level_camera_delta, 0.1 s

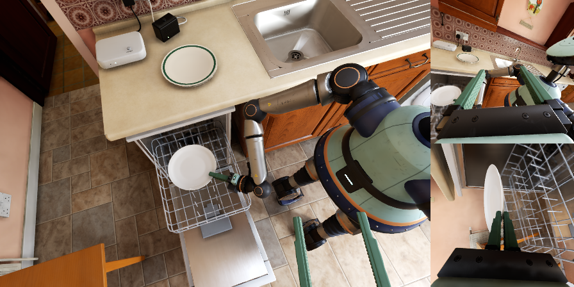R -62 902 293, -82 42 38, 38 91 -16, 5. L 156 374 40, 2 7 100, 90 -43 1, 80. Camera 1148, -5 90 44, 100 6 0

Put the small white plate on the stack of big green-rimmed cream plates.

R496445492501499504496 L501499500
